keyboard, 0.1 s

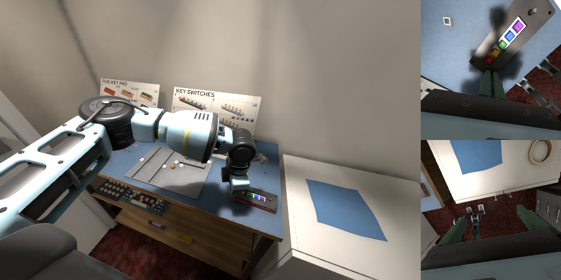R 454 272 81, 0 100 0, 95 0 -32, 110. L 80 437 284, 0 100 0, 9 0 -100, 5. Base. Camera 472, 0 60 80, 100 0 0

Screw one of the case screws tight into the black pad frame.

L> e12 x4
